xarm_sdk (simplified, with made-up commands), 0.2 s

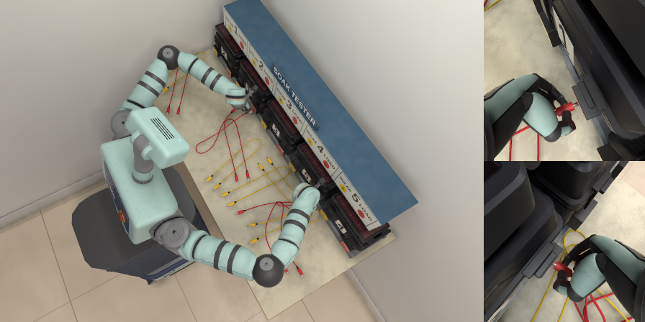R 617 -296 52, 25 57 -78, 5 -81 -58, 1, tips 13 29 90, 16 48 92, 5 38 53. L 617 150 51, 43 -48 -76, 11 -81 57, 1, tips 12 -28 90, 16 -46 91, 6 -38 52. Base. Camera 207 -456 1265, 20 32 -93, 87 -49 2
right.set_servo_cartesian([617.3, -296.3, 51.8, -143.6, -13.2, -6.0])
right.set_gripper_position(9)
right.move_thumb(13.3, 29.3, 89.7)
right.move_index(15.7, 47.8, 91.7)
right.move_middle(5.5, 37.9, 52.7)
left.set_servo_cartesian([617.2, 149.7, 51.2, 143.3, -17.5, 20.5])
left.set_gripper_position(15)
left.move_thumb(12.2, -28.0, 89.7)
left.move_index(15.6, -46.1, 91.5)
left.move_middle(5.6, -38.0, 52.3)
base.move(0.0, 0.0, 0.0)

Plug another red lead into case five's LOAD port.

right.set_servo_cartesian([618.4, -296.2, 51.0, -143.6, -13.1, -6.0])
right.set_gripper_position(2)
right.move_thumb(17.3, 50.3, 75.5)
right.move_index(20.6, 25.8, 72.8)
right.move_middle(5.5, 37.4, 53.4)
left.set_servo_cartesian([620.9, 149.0, 51.7, 143.3, -17.6, 20.4])
left.set_gripper_position(0)
left.move_thumb(18.1, -50.1, 75.8)
left.move_index(21.6, -23.8, 71.8)
left.move_middle(5.7, -38.0, 52.4)
base.move(0.1, 0.1, 0.0)
